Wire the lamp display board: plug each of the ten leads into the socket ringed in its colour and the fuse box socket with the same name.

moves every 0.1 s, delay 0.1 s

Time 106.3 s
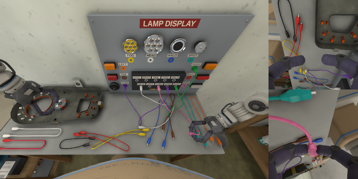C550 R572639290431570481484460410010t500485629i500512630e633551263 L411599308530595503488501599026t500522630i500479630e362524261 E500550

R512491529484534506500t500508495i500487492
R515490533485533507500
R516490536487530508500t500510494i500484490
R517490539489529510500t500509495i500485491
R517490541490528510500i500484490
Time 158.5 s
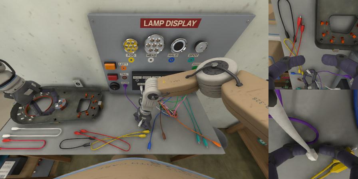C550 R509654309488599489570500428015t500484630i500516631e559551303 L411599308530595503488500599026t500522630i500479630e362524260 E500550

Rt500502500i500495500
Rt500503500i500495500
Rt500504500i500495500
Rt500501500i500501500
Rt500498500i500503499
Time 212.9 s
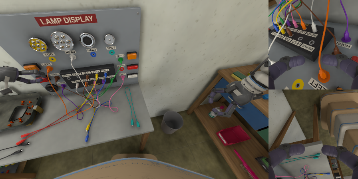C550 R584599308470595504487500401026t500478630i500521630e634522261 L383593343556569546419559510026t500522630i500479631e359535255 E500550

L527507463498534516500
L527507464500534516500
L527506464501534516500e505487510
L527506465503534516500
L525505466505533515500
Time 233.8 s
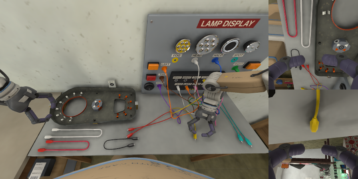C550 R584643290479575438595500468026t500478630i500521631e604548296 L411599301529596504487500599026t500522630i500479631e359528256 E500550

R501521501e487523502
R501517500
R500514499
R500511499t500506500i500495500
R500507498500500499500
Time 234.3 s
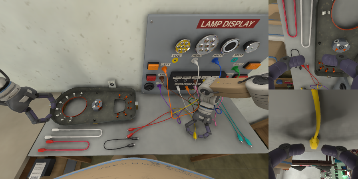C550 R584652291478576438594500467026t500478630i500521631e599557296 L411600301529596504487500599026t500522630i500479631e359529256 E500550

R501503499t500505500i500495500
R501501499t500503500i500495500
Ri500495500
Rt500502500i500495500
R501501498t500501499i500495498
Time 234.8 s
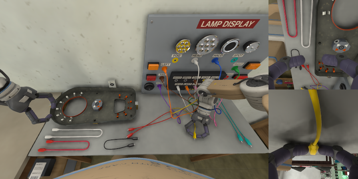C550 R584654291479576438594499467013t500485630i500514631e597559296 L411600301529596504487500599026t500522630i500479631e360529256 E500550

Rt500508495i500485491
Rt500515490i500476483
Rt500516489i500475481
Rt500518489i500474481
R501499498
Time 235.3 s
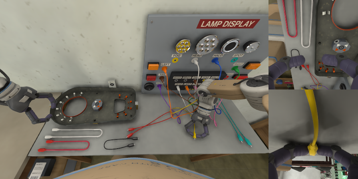C550 R584655291479576438594500467010t500486629i500512629e597559296 L411600301529596504487500599026t500522630i500479631e360528256 E500550

R500490498500502500500
R498479497501505500500
R493467496503511498500t500516489i500476484
R489461496505517497500t500513492i500480488
R485459498506523496500t500515490i500478486
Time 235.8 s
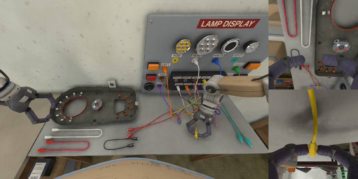C550 R582645290474578443590499457009t500487629i500512629e606552293 L411600301529596504487500599026t500522630i500479631e359528255 E500550

R484463500505527496500t500516488i500475483
R482466502504530495500t500517488i500474482
R482468504504532495500
R481469507503533495500
R482470509502534496500t500517487
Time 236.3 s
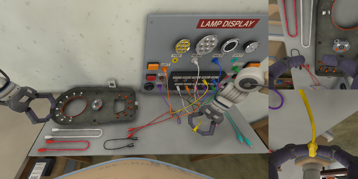C550 R573628293459586468558498419009t500486629i500512629e627543276 L411600301529596504487500599026t500522630i500479631e359528256 E500550

R482471512501536496500
R483471514500536497500
R484472517500536498500
R485473519500536499500
R486473522500536499500e500490501
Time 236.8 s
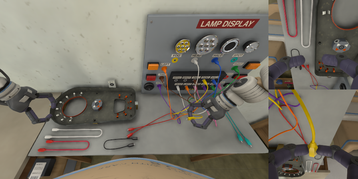C550 R564614301454589498500498400009t500487629i500512629e633539266 L411600302529596504487500599026t500522630i500479631e359528256 E500550

R487474523499536500500e497489507
R488474526500536501500
R488474528501535502500
R490475530502535502500
R491475532503535502500
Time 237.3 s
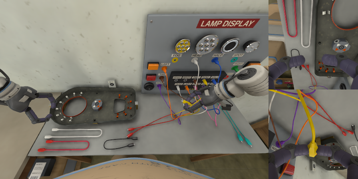C550 R557601315460588526442498419009t500487629i500512629e632534269 L411599302529596504487500599026t500522630i500479631e359528256 E500550

R492476534503534502500
R492476536504533502500
R494477539505532502500e468476531
R494478541507531502500e463466528
R496481543507529501500e459461524
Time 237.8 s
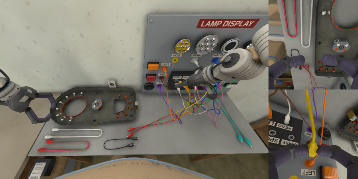C550 R554589335480584550406498465008t500487629i500512629e620526283 L411600301529596504487500599026t500522630i500479631e359528256 E500550

R498483544507526500500e457468522
R500488539506520500500e464483518
R501494530505512499500
R502499517503506499500
R502499505501502500500t500518487i500475483
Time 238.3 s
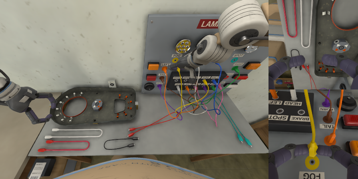C550 R554584355499579562400500499008t500487629i500512629e603514293 L411600301529596504487500599026t500522630i500479631e360528256 E500550

hold
hold
hold
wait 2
R502500499
hold
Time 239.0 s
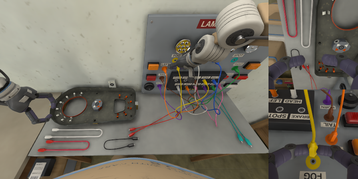C550 R554584356500579562400500499008t500487629i500512629e601514294 L411600301529596504487500599026t500522630i500479631e360528256 E500550

hold
hold
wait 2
R499495504498500500500
R498492510497501500500
R498492512
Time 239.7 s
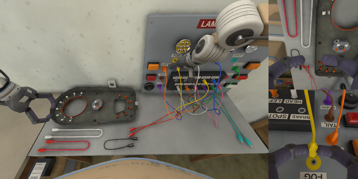C550 R554584357500579561400500499008t500487629i500512629e601514294 L411600301529596504487500599026t500522630i500479631e359529256 E500550

R500495510
R501497507
R501499505
R501499503
hold
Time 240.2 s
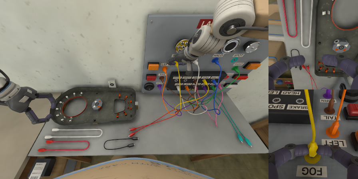C550 R553582362500580560400500500008t500487629i500512629e598514295 L411600301529596504487500599026t500522630i500479631e360528256 E500550

R501497499
R501497500
R501497501
R501497502
R501497505
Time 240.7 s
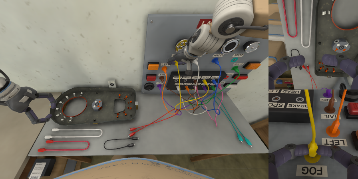C550 R553581363500580559400500500009t500487629i500512629e598514295 L411600301529596504487500599026t500522630i500479631e360529256 E500550

R501497508t500518486i500475484
R501496510
R501496510
R500496510
R500495510
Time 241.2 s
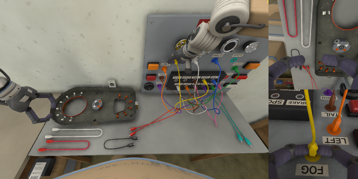C550 R553581366500581559400500500009t500487629i500512630e597514297 L411600302529596504487500599026t500522630i500479631e360528257 E500550

Rt500517488i500473481
R501496510
hold
hold
R501497505500500501500
R501498500
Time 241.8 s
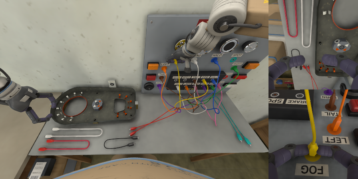C550 R553581367500581559400501500009t500487629i500512629e596514298 L411600302529596504487500599026t500522630i500479631e360528258 E500550

R501498498500500500500
R501499496
R501499496
hold
hold
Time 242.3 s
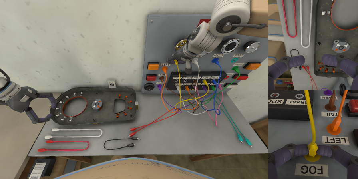C550 R553581365500581559400500500009t500486629i500512629e597514296 L411600302529596504487500599026t500522630i500479631e360528256 E500550

hold
Rt500513491i500479486
R501498498t500505497i500492496
Rt500499500i500501500
R501499499t500497500i500503500
Rt500495500i500505500
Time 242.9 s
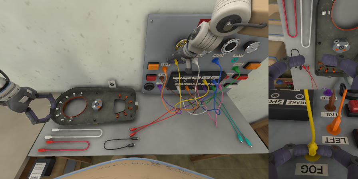C550 R553581364500581559400500500010t500485630i500512630e597514296 L411600301529596504487500599026t500522630i500479631e360529256 E500550

R501498498i500505500
R501493495
R501488490i500502501
R498484483499498500500e501485493
R494483475497495500500t500496500i500505500e501478490
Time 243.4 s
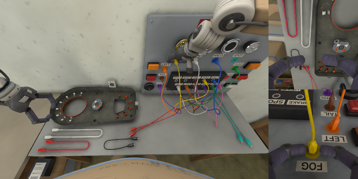C550 R553579363500581559400500500021t500480630i500518630e598513295 L411600301529596504487500599026t500522630i500479631e360529256 E500550

R484491465494488499500i500504500e502483491
R474504457492482499500e502494496
R468517456493477499500e502504501
R466525458495475499500
R466531461497475500500
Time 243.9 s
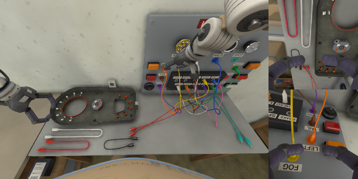C550 R543578345489586550403501476029t500477630i500522631e599506292 L411600301529596504487500599026t500522630i500479631e360528256 E500550

R466535461499475500500
R467536464500475501500
R467538465501475502500
R468539467502475503500
R469541468502476504500e496538510
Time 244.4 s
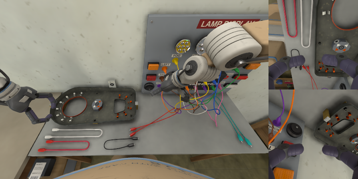C550 R524597327469586540422501437029t500477630i500522631e597518297 L411600301529596504487500599026t500522630i500479631e360528256 E500550

R470542468503476504500
R470543469503476505500
R471543471503477506500
R472546472502478507500
R474547474502479507500
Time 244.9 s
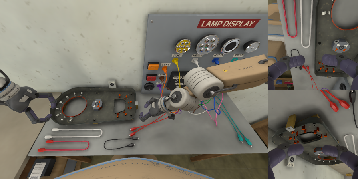C550 R508618311449582526455500411029t500477630i500522631e594540301 L411600301529596504487500599026t500522630i500479631e360528256 E500550

R476548476502481508500e495548491
R482543482502485507500
R490533489502491505500
R496520494501495502500
hold
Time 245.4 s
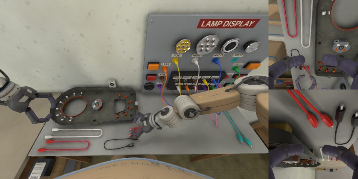C550 R496641300436576512482500402029t500476630i500522631e592562297 L411600301529596504487500599026t500522630i500479631e360528256 E500550

R501500500
hold
R499500500t500501500i500499500
R491506498500502501500
R483513497500505501500
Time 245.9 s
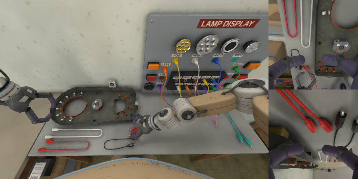C550 R495643300435575511484500401028t500477630i500522630e591564297 L411600301529596504487500599026t500522630i500479631e360528256 E500550

R482519496500505500500t500501500
R487520497500504500500
R497517499
R506512501
R513506502
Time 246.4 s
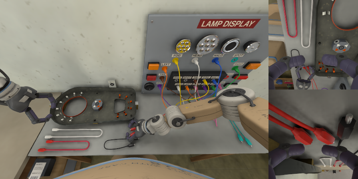C550 R489653300436575514478499403027t500478630i500521630e584572295 L411600301529596504487500599026t500522630i500479631e360528256 E500550

R516502504
R516500503
R515500503
R509500501
Ri500501500
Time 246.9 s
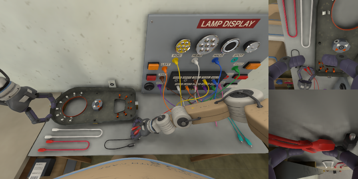C550 R496654302435575515477500403026t500478630i500521630e589572293 L411600301529596504487500599026t500522630i500479631e360528256 E500550

hold
hold
hold
R506500500500490500500i500499500
R509501501500483500500t500504500i500495500e498486508
R508502502500486500500
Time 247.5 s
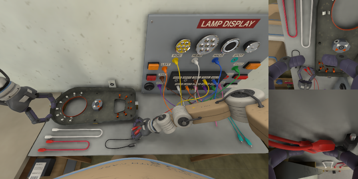C550 R497654302435575512482500402027t500478630i500522630e590571294 L411600301529596504487500599026t500522630i500479631e360528256 E500550

R504503500i500495500
Rt500502501i500495501
Rt500502501
Rt500501499i500495498
Rt500508495i500485491
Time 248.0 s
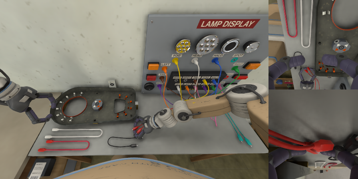C550 R498654302434575504494500400019t500482630i500518631e590568296 L411600302529596504487500599026t500522630i500479631e360528256 E500550

Rt500515490i500476483
Rt500516490i500474482
Rt500515493i500475484
Rt500513495
Rt500513495i500475484
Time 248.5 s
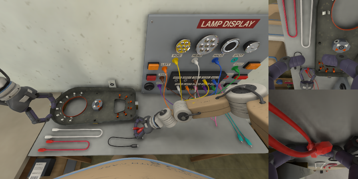C550 R498655302434575503494499400010t500487625i500513628e590568295 L411600302529596504487500599026t500522630i500479631e360528256 E500550

Rt500513494i500475483
hold
hold
R500499499501500501500
R499496499501500503500
